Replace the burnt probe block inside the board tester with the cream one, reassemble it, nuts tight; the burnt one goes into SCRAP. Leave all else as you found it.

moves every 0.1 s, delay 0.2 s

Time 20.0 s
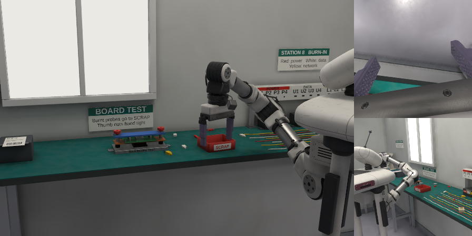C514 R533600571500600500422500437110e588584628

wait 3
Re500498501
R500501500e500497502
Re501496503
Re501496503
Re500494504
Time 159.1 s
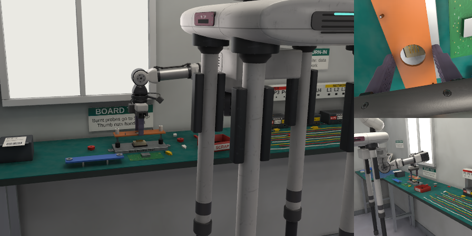C514 R462615652497600499528500404057e553550663

hold
hold
R500501500
R500503500
R500506500
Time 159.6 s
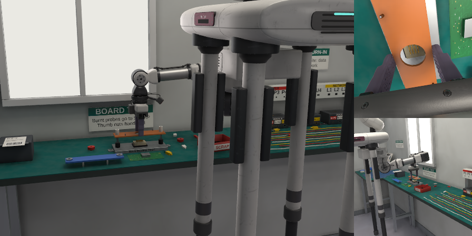C514 R462616652497600499528500404057e553551663

R500509500
R500512500
R500514500
R500512500
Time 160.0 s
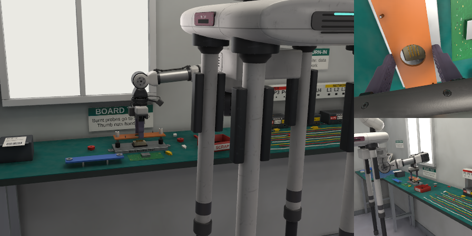C514 R462619652497600499528500404057e553552663

R500508500e499500500
hold
R500501500
hold
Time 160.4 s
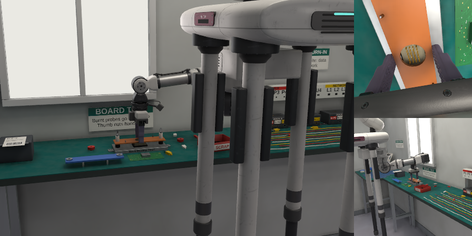C514 R462623652497600499528500404057e552554663

hold
R500501500500500500514
hold
R500500500
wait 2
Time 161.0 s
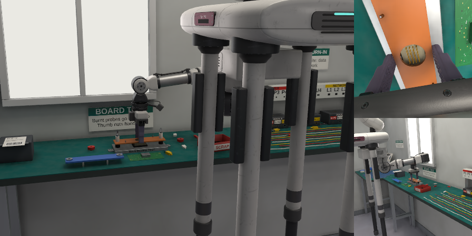C514 R462623652497600499528500404057e552554663

hold
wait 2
R500494500500500500474
R500486499
R502477495
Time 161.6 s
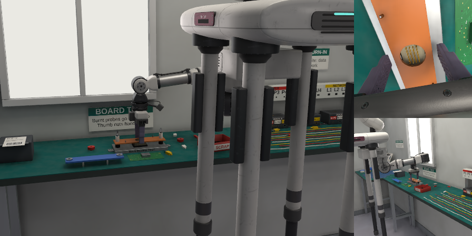C514 R462623652497600499528500404071e552554663

R505472487
R508474472500500499500e503482497
R512480458e502483497
R515487451501500498500e499485497
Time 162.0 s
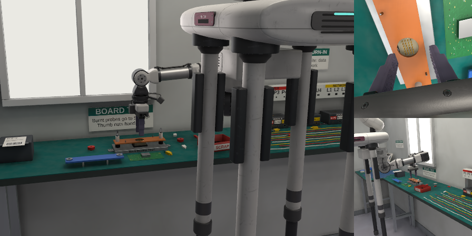C514 R463614648497600499528500404045e553550663

R515493453e498490498
R511506463e497497500
R507516476e496504501
R504519488
